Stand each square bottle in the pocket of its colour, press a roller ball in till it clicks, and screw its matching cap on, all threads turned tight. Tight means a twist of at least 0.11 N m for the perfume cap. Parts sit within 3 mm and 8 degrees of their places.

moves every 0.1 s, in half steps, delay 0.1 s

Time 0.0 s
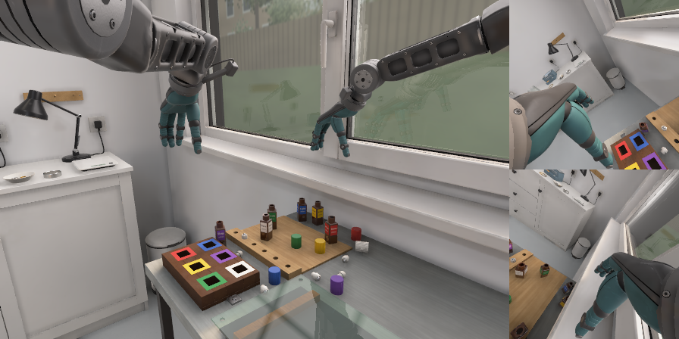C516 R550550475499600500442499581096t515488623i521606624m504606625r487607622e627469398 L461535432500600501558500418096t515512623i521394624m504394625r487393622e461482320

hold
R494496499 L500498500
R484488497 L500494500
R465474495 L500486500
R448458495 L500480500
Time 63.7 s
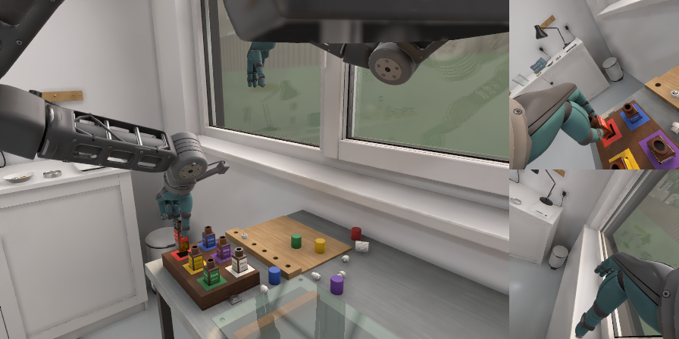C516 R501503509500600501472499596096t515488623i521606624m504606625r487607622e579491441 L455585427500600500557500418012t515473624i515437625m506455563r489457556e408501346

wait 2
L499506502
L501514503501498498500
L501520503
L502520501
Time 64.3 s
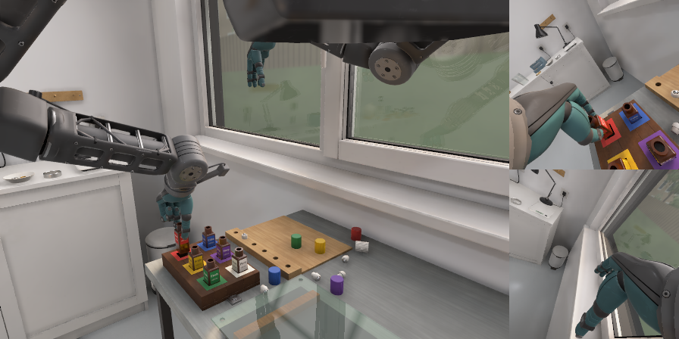C516 R501503509500600501472499596096t515488623i521606624m504606625r487607622e579491441 L455587427501600501558500418012t515473624i515437625m506455563r489457556e408502347

L500524500
L500524500e506506507
L500524500
L500518500
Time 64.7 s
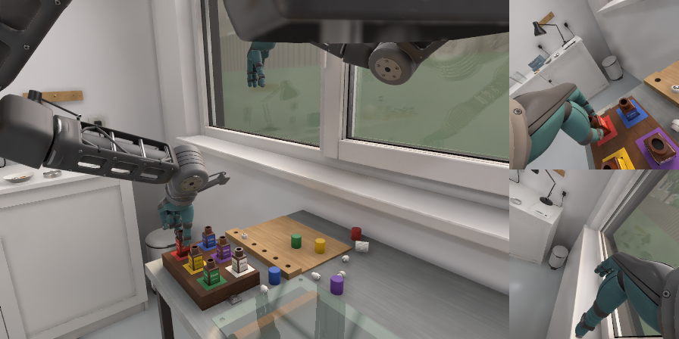C516 R501503509500600501472499596096t515488623i521606624m504606625r487607622e579491441 L455592427501600501558500419012t515473624i515437625m506455563r489457556e410504348

L500514500
L500508500
L500504500
hold
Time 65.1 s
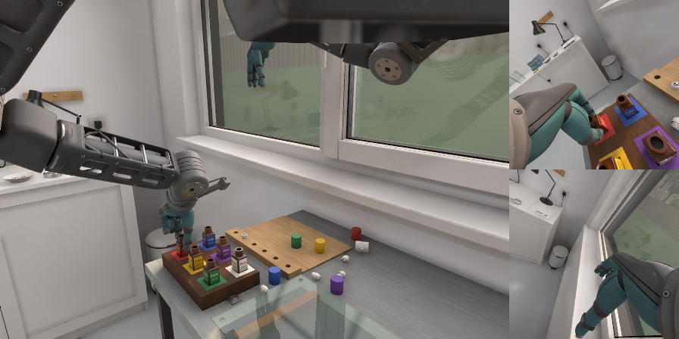C516 R501503509500600501472499596096t515488623i521606624m504606625r487607622e579491441 L455594427501600501558500419013t515473624i515437626m506455563r489457556e411505348

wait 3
Lt500492498i501508498
Lt499500500i500501500
Lt500502500i500498500
L500500500t500504500i500496500
L500490500t500508500i500490500m500500502r500501502
L500474500i500490500m500503504r500501505
L505450502498498504500t501503500i500494500m500502508
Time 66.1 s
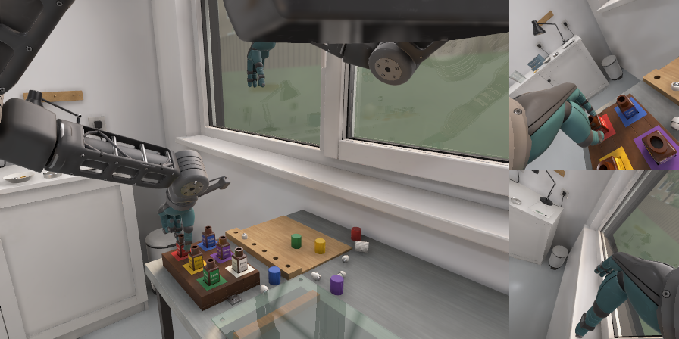C516 R501503509500600501472499596096t515488623i521606624m504606625r487607622e579491441 L455593427501600501558500419021t514479624i515430626m506455564r489458557e410505348

L515436505494492508500m500501507r501501506
L548436515486484516500i500501500m500499506r501501505e529522552
L581448525479476523500t500499500m500499504r501501504e570550590
L606478533473474527500e612568613
